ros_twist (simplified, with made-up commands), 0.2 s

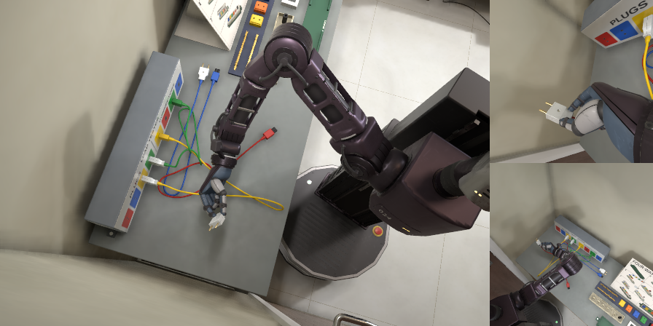R 371 -363 1009, 56 82 8, 71 -42 -57, 4, tips 15 28 104, 13 52 105, 6 38 53, -9 36 47, -18 35 43. Base. Camera 474 -284 1915, -26 -11 -96, -59 80 6

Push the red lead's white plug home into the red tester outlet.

twist: {linear: {x: 0.115, y: -0.022, z: -0.010}, angular: {x: 0.69, y: 0.21, z: -0.89}}
gripper: {position: 0.000}
thumb: {thumb_x: 0.000, thumb_y: 0.000, thumb_z: 0.000}
index: {index_x: 0.000, index_y: 0.000, index_z: 0.000}
middle: {middle_x: 0.000, middle_y: 0.000, middle_z: 0.000}
ring: {ring_x: 0.000, ring_y: 0.000, ring_z: 0.000}
little: {little_x: 0.000, little_y: 0.000, little_z: 0.000}
cmd_vel: {linear: {x: 0.000, y: 0.000}, angular: {z: 0.00}}
